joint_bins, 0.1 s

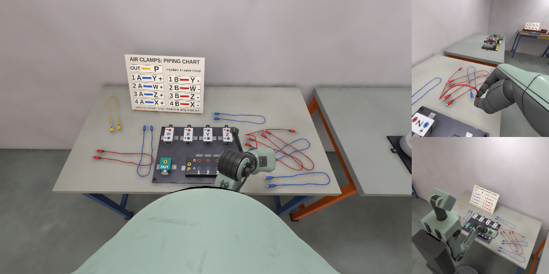R joints 17 -9 143 -26 -95 72, 451 -193 179, 51 2 -86, -1 -100 -2, 0, tips 19 46 148, 21 71 151, 8 54 76, -14 52 68. Torso joints 713. Base. Head 0 56. Camera 101 0 822, 56 0 -83, 0 -100 0

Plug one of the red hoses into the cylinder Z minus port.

113 123 129 118 128 143 0 128 128 128 128 128 128 128 128 128 128 128 128 128 128 128 128 128 128
